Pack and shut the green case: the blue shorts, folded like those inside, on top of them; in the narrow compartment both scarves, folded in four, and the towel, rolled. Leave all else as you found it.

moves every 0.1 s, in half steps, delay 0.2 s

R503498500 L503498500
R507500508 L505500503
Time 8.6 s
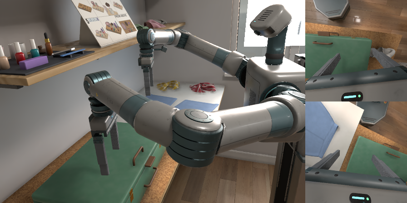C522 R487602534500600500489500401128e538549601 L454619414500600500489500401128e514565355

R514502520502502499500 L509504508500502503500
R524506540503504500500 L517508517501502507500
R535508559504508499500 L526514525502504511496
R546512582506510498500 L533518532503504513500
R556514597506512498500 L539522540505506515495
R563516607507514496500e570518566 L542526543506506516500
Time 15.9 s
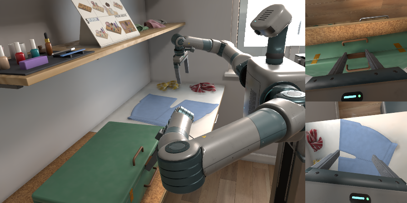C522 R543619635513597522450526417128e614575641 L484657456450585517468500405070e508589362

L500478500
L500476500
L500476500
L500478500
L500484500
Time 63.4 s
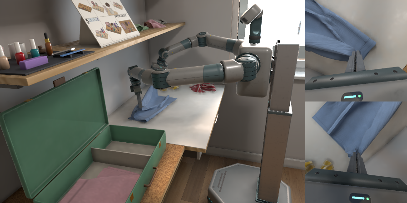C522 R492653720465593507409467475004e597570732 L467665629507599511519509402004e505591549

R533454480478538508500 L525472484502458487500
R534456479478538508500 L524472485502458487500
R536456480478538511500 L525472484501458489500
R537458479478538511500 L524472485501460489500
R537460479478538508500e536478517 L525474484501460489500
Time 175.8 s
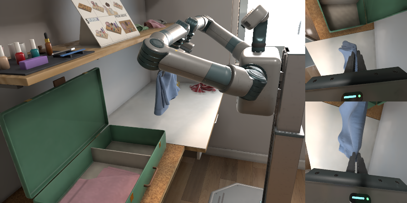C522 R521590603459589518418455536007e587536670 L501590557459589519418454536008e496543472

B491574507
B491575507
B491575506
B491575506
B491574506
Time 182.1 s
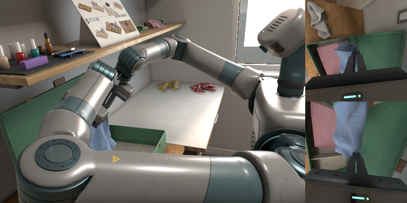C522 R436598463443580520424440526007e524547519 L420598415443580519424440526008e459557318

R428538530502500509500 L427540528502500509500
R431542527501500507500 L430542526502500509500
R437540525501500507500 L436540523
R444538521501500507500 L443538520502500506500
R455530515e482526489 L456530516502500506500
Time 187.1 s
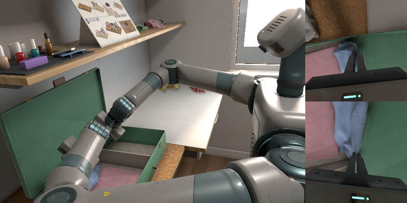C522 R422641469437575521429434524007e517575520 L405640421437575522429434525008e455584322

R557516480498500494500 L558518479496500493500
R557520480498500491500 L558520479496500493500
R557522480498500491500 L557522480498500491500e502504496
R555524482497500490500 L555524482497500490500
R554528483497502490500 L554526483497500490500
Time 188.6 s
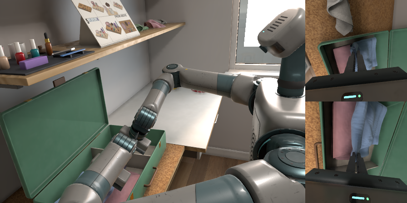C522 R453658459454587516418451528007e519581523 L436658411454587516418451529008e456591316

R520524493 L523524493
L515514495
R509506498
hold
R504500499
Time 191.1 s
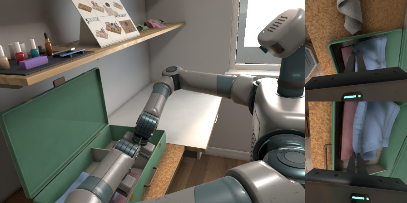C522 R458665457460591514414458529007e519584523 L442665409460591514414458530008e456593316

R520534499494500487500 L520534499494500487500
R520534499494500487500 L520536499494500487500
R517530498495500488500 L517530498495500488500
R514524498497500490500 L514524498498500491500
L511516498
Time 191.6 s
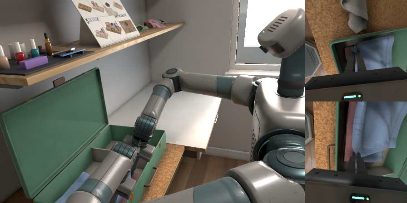C522 R461670456467594511411465531007e519587523 L444670409467594511411465531008e456596318

L506512498499500496500
L503508497
hold
R504508502
hold
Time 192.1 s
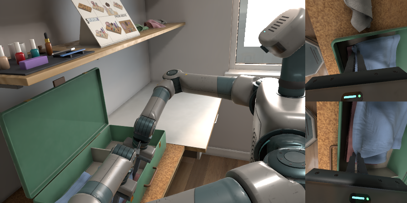C522 R462673456470595510410469531007e519588523 L446673409471595511410469531008e456597318

R504508502499500498505 L500506497499498498510
R501508502500500497504 L500508497499498498503
R500506503499500496510 L499506498497498497504
L500502500
R500502503499502496520 L499502498497500497512
R500502500499500496500 L497500500497500497500
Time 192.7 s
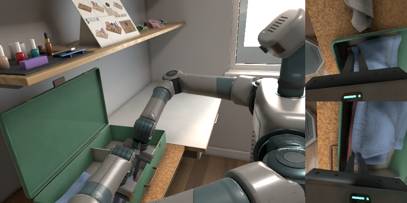C522 R462674456471595510410470531014e519589523 L446674408472595510410470531023e456598318

R500500500499500496500 L499500498497500497500
R500500500
L500500500499500498500
hold
L501498502500500500497
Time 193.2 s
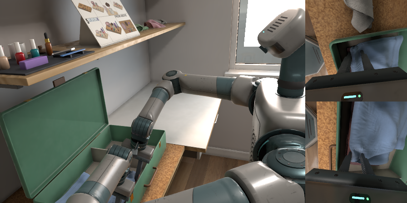C522 R462674457474596509409473531034e519589523 L445674408474596508409473531035e456597319

L503498500500500500490
hold
L502498499500500500509
hold
hold
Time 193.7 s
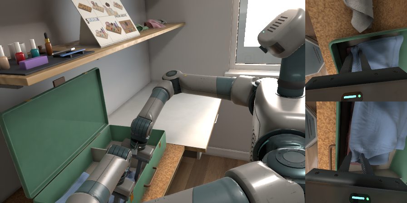C522 R462674457474596509409473531034e519589523 L445674408474596508409473531025e456597319

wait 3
R500500500 L503500500
hold
hold
L500500500
hold
hold
R503482500500500497500 L503484500
R503464497500500497503 L504464499499500498503
R505434496499500496500 L507434499499500496500
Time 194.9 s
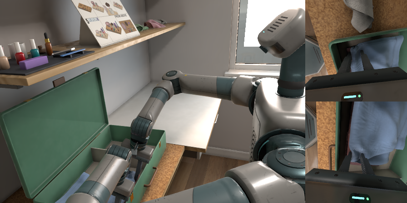C522 R462675457474596509409473531034e519589523 L445675408474596508409473531034e456597319

R509412495498500494506 L509414498498500494503
R510402497498500491500e503436500 L511402498498500491500e497440500
R513402497497498490503 L513404497498496491503e497440505
R516420500498488489500 L513418494499486490500
R518436500498476489500 L511434491499474490500
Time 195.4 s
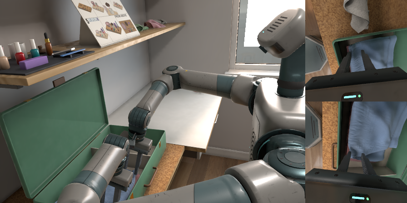C522 R462663456477597508408476532040e519582523 L446663408477597507408476531040e455591319

R521450503499468490500 L511450485501464489500
R524458506501464489505 L510458478501460489505
R526464509502462490500 L511462470501458489500
R530468511502462490500 L510464462499458490500
R533470514499462490500 L509468458499458490500
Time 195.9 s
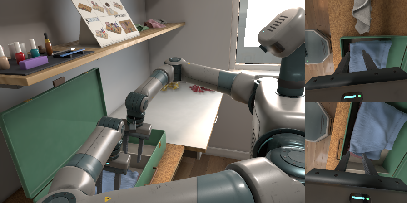C522 R466650456484599504403483518048e521573525 L448650406483598504403483515048e455583318

R534472515499462490505 L508470454501458492505
R535476520501462489500 L508474451502458490500
R538478520502462490500 L505476448502458490500
R538480520501462489500 L506478445501458489500
R539480521501462489505 L506480445499458490505
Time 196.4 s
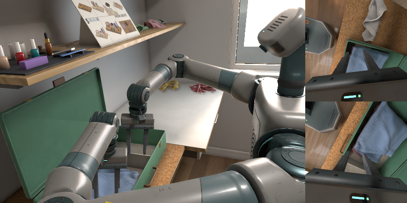C522 R471644459489599501401490492053e526570529 L449644398489599501401489487053e457580313

R541482523501462489500 L505484448499458490500e513492460
R541484523502462490500 L504486449499458490500e515492453
R538486523501462492500 L502490451501458492500
R538486523501462492500 L501490452501458492504
R537486521500460494500 L499492453500460494500
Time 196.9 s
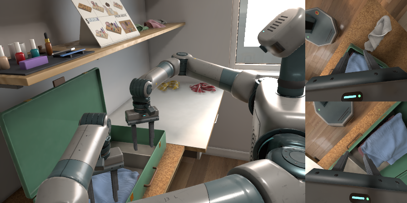C522 R479641464496600500406497466058e530569533 L450641388496600499409496459058e459579304

R535488523500458497503 L496494456502462496500
R535488523500458497500e527494519 L495494457500462497500
R535488523502458499500 L495494457500462500504
R536488524502458499500 L493494456500462500500
R536490524500456500500 L492496457500462500500
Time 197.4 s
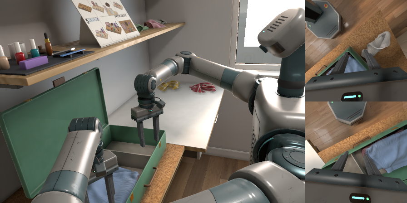C522 R486639468500600500419500441061e535569537 L449639379500600500423500436062e463579295

R538490526500456500500 L489496457500462500500
R538490526500456500500 L489496457500462500500
R539492524500458500500 L489496457498462501500
R539492524500458500500 L488496458500462500503
R536494524500460500500 L487496461500464500500
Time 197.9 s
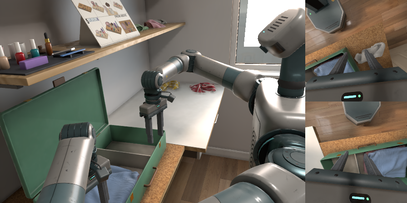C522 R492637473500600500440500420061e542568542 L447639370500600500443500418066e467579287

R532496522502464499500 L487498464500468500500
R527498519502472499500 L491498471500476500500
R522498513502480499500 L493498477500482500500
R515498508499488498500 L495498485500488500500e503494497
hold
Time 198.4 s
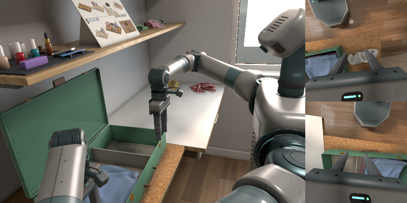C522 R499636478499600501463500407061e549570546 L445638362500600500463500407069e470579281

hold
hold
hold
L511496507
L520496517498500501497
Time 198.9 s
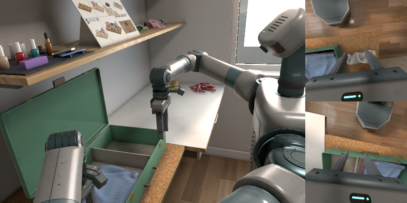C522 R500636479500600500468500405061e551570547 L444639361500600500468500405069e471579280

L532494531
L543494544
L554492557500502500500
L563492564500502500495
L563492564
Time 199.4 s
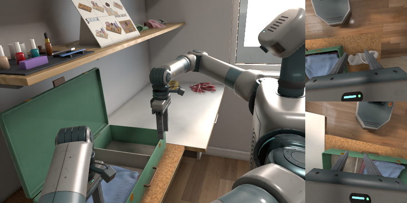C522 R500636479500600500468500405061e551570547 L448638365500600499468499405066e469578283

L561494559
L549494548
L538496536
L524496522
hold
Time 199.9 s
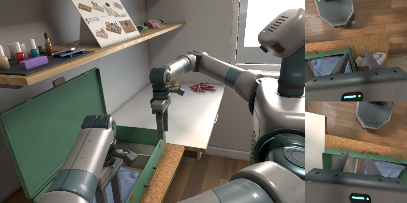C522 R500636479500600500468500405061e551570547 L459637377500600499468499405061e464577292

hold
hold
hold
B500498500
B501494499
B501488498
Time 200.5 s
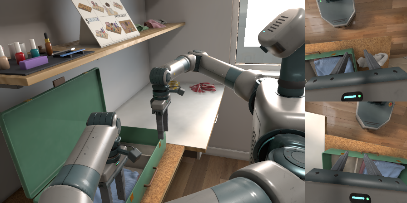C522 R500636479500600500468500405061e551570547 L461637379500600499468499405061e463577295

B502481496
B502474495
B503468494
B503462493
B504457492
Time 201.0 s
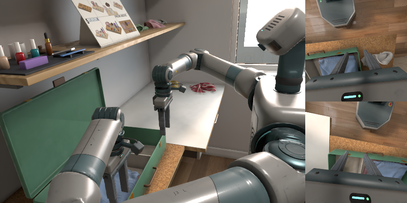C522 R504636489500600500466500406061e554570555 L463637390500600500466500406061e464577304

B505452491
B505447490
B505442489
B505438488
B506435488
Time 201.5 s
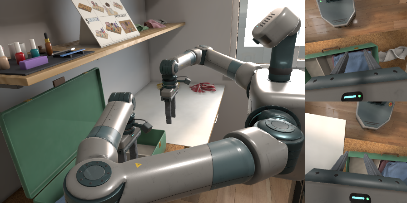C522 R513636516500600500463500407061e565570579 L470637418500600500463500407061e467577331

B506432487
B506429487
B506427486
B506426486
B506426486
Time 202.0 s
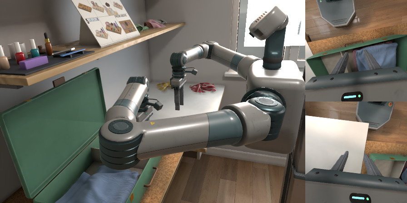C522 R528636555500600500459500409061e583570614 L480637459500600499459499409061e474577371

B506426486
B506426486
B506427486
B506429487
B506432487
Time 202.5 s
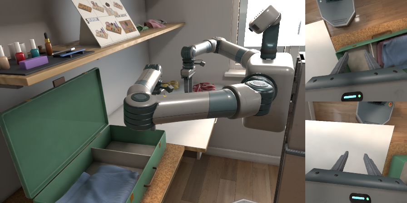C522 R548636597500600500454500411061e605570653 L495637504500600499454499411061e483577416

B506435488
R500498497 B506438488
B505441489
B505446490
B504451491
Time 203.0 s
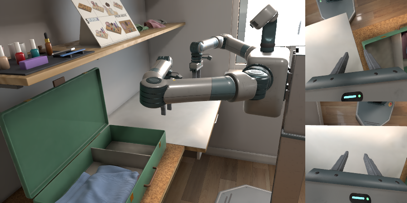C522 R566636633500600500450500413061e627570687 L509637543500600499450499413061e494577456

B504456491
B503462493
B503468494
B503474495
B502480496
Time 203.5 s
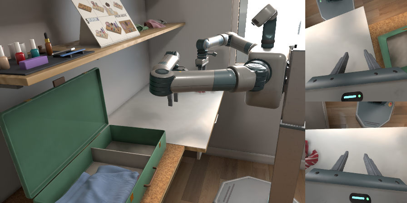C522 R580636658500600500448500415061e643570711 L520637569500600499448499415061e502577484

B501486498
B501493499
hold
hold
hold
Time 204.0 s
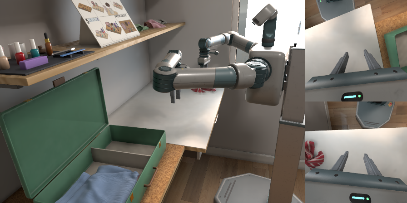C522 R585636666500600500447500415061e649570720 L524636577500600499447499415061e506577495

hold
hold
R506500513502500499500
R509502526503500497500
R518506548506500498500
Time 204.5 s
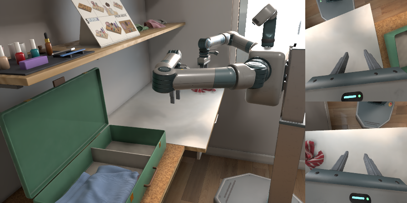C522 R584636665500600500447500415061e649570720 L523637577500600499447499415061e506577495

R526508567507500496500
R533510588510500494500
R536512603512500492500
R538514612513500491500e555508508
R539514614513500491500e556504507
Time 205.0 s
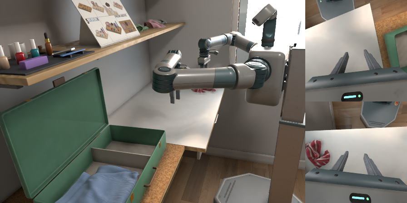C522 R588637677503600504447505415061e655572721 L523637577500600499447499415061e506577495

R541512615515500493500
R539512614515500493500
R541512615515500493500
R541514615516500491500
R541514615515500490500
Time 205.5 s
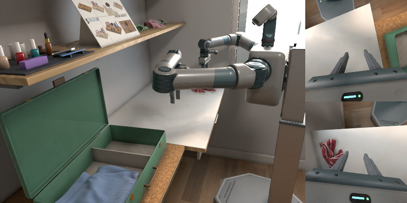C522 R595640700508599513447515416061e667573723 L523637577500600499447499415061e506577495

R539514614515500490500
R536512606513500491500
R532510596513498494500
R527506577512498495500e518502500
R521504556e513500500
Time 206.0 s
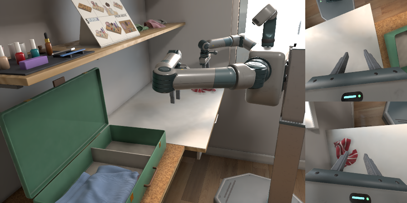C522 R602644722514597522449526418061e676576723 L523637577500600499447499415061e506577495

R513502534506500498500e504494499
Re500500500
hold
hold
hold
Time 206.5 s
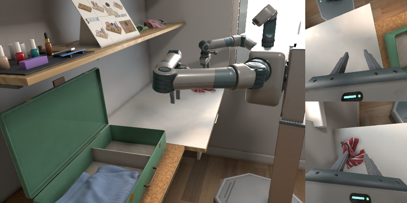C522 R605645732516595526450531419061e679576723 L524637577500600499447499415061e506577495

hold
R500496497
hold
R499496496
R499494496
hold
R500496494
hold
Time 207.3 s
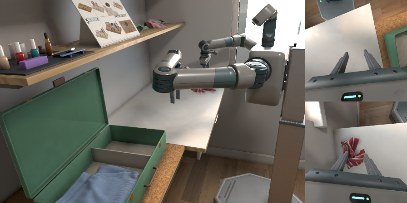C522 R605645731516595526450531419061e679576723 L524637577500600499447499415061e506577495

hold
hold
R502500499501504502500
R500502500500510503497
R498508501501520504500
R498510501502528506500
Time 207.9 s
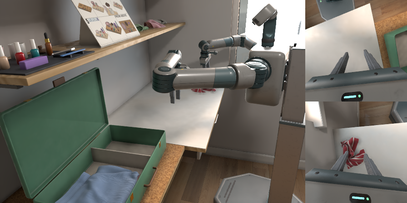C522 R605645731516595526449531420061e679576723 L524637577500600499447499415061e506577495

R497516500504534507500
R497518500502540509500
R496520501502542509500
R497520503503544510496
R497520503503544510500
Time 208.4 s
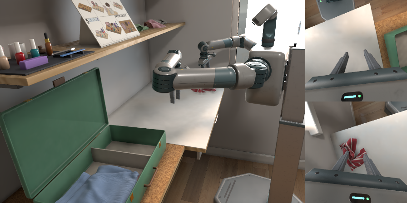C522 R605648732517596524432529432058e678578724 L523637577500600499447499415061e506577495

R496520501503544510500
R496520501503546510500
R496520501503546510497
R494520502503546510500
R496520501503544510500e487504500
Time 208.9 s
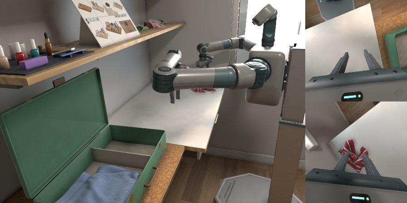C522 R604652732518596520413525457051e677580724 L524637577500600499447499415061e506577495

R495520504503544510500
R497518503503544510500
R497520503503544510500
R496520501503544510496
R494520502503546510500
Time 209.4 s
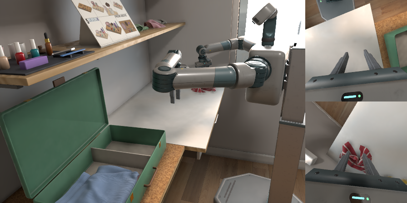C522 R602656733517597517403520486051e676581724 L524637577500600499447499415061e506576495

R494520502503546510500
R494520502503546510500
R496520501503544510497
R494520502503544510500
R495520504503544510500
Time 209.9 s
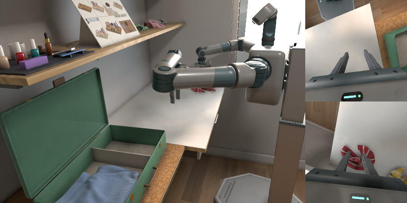C522 R601661734516598514402513517044e675584724 L524637577500600499447499415061e506576495

R495520504503544510500
R494520502503544510500
R494520502503544510500
R494520502503544510497
R496518501502542509500
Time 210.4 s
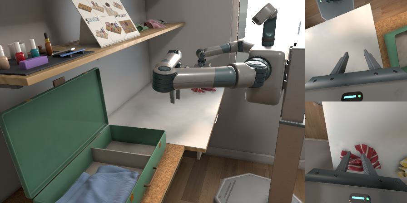C522 R600665735513598512411506546044e676586724 L524637577500600499447499415061e506576495

R496516501502538509500
R497512500502530506500e493500501
R498508501501522504500
R500504500503514503500
hold
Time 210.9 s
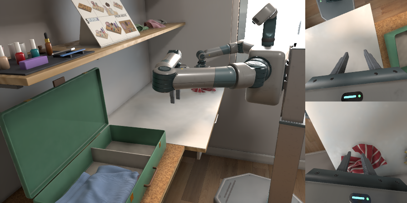C522 R599669736511599510426501568041e676588724 L524637577500600499447499415061e506576495

hold
hold
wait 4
R502498499
hold
hold
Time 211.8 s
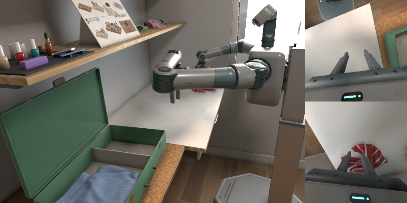C522 R599670736510599510429500571041e676588724 L524637577500600499447499415061e506577495

R502504499498500501500
R502512499498498501500
R502522499497498503500
R500532497497496503497
R502542499497496503500
R502548499497494503500
R502550499495494504500
